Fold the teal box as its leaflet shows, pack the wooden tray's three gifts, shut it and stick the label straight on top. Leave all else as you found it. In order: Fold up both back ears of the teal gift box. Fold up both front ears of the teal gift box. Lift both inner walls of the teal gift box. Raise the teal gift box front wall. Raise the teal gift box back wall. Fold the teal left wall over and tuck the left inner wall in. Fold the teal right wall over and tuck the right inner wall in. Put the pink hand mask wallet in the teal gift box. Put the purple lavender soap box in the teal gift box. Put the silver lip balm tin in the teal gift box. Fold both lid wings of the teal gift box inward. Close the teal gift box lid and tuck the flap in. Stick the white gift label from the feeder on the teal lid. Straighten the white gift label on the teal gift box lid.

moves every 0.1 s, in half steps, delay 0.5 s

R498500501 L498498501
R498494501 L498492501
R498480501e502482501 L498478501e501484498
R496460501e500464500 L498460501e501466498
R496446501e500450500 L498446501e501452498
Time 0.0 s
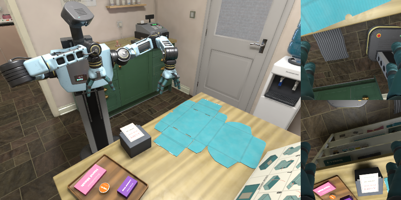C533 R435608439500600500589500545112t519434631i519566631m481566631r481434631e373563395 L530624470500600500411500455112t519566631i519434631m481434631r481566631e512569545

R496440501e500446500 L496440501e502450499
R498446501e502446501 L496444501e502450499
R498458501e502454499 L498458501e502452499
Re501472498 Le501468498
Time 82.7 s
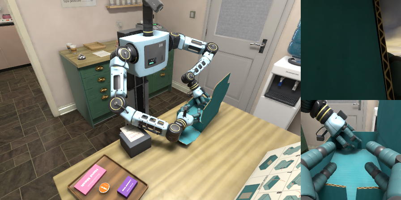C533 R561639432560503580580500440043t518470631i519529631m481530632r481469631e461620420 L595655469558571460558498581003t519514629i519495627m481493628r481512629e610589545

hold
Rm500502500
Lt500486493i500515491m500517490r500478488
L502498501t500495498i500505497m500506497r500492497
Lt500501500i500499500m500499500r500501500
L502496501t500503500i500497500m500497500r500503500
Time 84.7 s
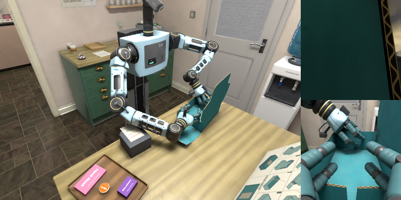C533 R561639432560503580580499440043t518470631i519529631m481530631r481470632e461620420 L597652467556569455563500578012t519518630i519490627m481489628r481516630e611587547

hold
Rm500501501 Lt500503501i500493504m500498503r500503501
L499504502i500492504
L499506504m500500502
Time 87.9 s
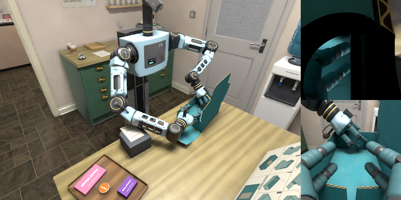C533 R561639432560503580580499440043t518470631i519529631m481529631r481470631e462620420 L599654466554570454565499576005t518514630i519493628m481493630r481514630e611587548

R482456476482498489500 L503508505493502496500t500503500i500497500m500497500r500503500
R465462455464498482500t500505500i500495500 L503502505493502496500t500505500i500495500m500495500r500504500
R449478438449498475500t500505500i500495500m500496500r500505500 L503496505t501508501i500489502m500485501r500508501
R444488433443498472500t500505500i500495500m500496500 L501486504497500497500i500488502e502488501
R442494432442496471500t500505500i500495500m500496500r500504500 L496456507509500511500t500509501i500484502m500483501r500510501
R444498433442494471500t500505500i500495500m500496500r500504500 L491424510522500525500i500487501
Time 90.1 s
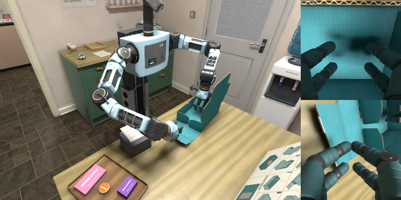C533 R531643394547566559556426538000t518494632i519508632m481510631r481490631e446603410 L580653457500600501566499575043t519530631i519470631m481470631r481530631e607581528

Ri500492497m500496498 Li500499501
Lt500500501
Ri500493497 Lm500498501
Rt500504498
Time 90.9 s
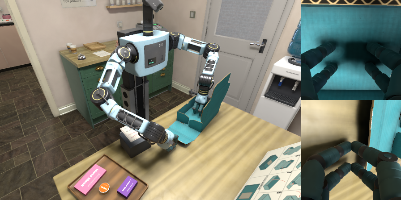C533 R527656389541579546552438559000t518495632i519507632m481506631r481493631e445604411 L580659457500600500566500575043t519530631i519470631m481471631r481531631e606585527

hold
Li500498501m500497501r500499500
hold
Rt500503498i500495497
R505502505 Lt500501501
R509510511
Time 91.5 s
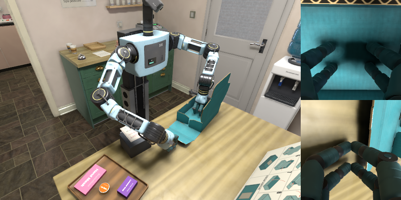C533 R527656389541579546552438559000t518494631i519506631m481506631r481493631e446604411 L580659457500600500566500575043t519530631i519470631m481471631r481530631e606585527

R514514518503500497500
R517510521511500491500i500496498 Li500498501
R520500524519500484500t500502499
R521490522525500478500
R519484520528500475500t500501499i500497498m500498498r500503498 Lm500496501
R517484519530500473500t500498500i500501499m500501500r500500499 Lt499502500r500498500
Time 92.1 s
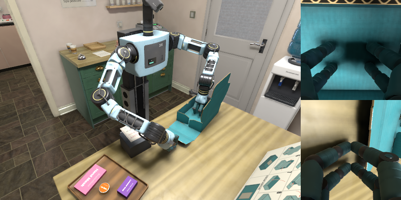C533 R528657390541579546552438559000t518494631i519506631m481506631r481493631e446604411 L580659457500600500566500575043t519530631i519470631m481471631r481530631e606585527

R525488530530500475500t500492500i500508500m500507501r500494500
R542494549527500476500t500490501i500510501m500508501r500493501 Li500497501
R554494561527500476500t500490501i500510501m500511501r500492501e519530516
R556486561528500475500t500495501
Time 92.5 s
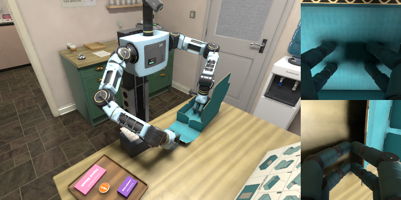C533 R531656394548569555545427552000t518494630i519506631m481506630r481493631e447607412 L580659457500600500566500575043t519530631i519470631m481471631r481530631e606585527

R551474556525500476500t500496500i500508500m500507500r500494500 Lm500495501
R549462555519500483500i500507501 Lt500501501
R554456561t500496500i500510501m500508501r500494500
R558458568502500501500t500497500i500508501m500507501
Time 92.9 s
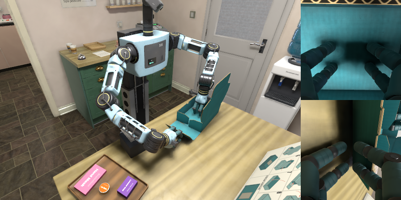C533 R536654400557550565533413538012t518485631i519513631m481512631r481488631e450611414 L580659457500600500566500575044t518530631i519471631m481471631r481530631e606585527

R558466566491500510500t500496500i500507501m500508501r500495500 Lr500498501
R552476560478500519500i500504500m500506500 Li500496502
R539484546470500525500i500499500 Li500496501m500495501
R527492530465500528500i500497500 Lm500495501
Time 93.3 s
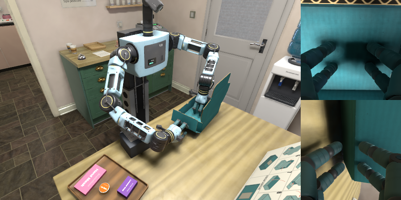C533 R545649409562533571521406525024t518480631i519520631m481519631r481482631e452616417 L580659457500600500566500575044t518530631i519471631m481471631r481530631e606585527

R516498519465502530500t500499500i500498500m500504500r500498500e513464475 Lt501501500
R513504512464502532500m500499500
R513510512464500534500t500497500i500504500m500501500r500496500 Lr500498500
R515516514464500534500t500497500m500499500 Lt500501500
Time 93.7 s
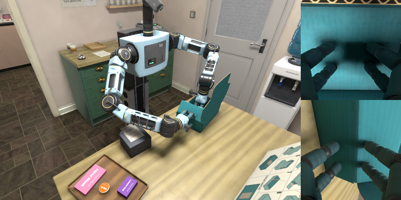C533 R554644420560541569527409531036t518476631i519528631m481526631r481477631e454616417 L580659457500600500566500575043t518530631i519470631m481470631r481530631e606585527

R516524517462500533500t500496500i500507501m500501500r500496500
R514532516462500533500m500502500
R513540514462500533500i500505501
R510544509462500533500i500503500m500502500 Lr500499500
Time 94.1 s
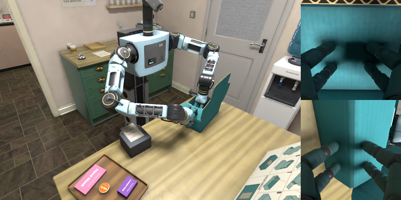C533 R557643423551564557543423548034t518475631i519525631m481528631r481475631e455611413 L580659457500600500566500575044t519530631i519470631m481470631r481530631e606585527

R507542506462500533500t500503499i500495499m500496500r500505499 Lt500502501
R503536503462500533500t500507499i500489498m500489499r500510498
R501526502462500533500t500506499i500489498
R502516501464500534500t500506499i500490498m500490498r500509498
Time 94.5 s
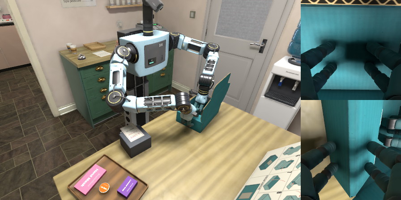C533 R559648425536584541555445563044t518471631i519531631m481530631r481471631e462607411 L580659457500600499566500575044t519530631i519470631m481470631r481530631e606585527

R502502501465502521500t500507499i500490498m500490498r500510498 Lm500496501
R504484501466502501500t500507499i500490499m500490498r500510498
R502478499466502482500t500507498i500491498m500490498r500512497 Li500497501
R503480497466500472500t500509498i500490498m500490498r500514496
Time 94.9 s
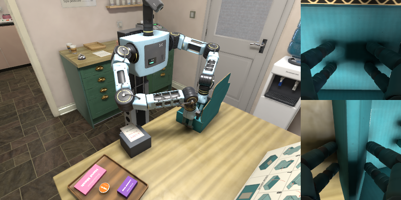C533 R559655426519596521563472572036t518475631i519527630m481526631r481476630e472606411 L580659457500600500566500575044t519530631i519470631m481469631r481529631e606585527

R501488496467500468500t500509497i500490497m500491497r500516495 Lm500497501
R501492496469500469500t500509497i500488496m500490496r500516494 Lr500500501
R500494494469500469500t500509497i500486495m500489496r500516494
R500498494467500468500t500509497i500484494m500488495r500517493 Lm500497500
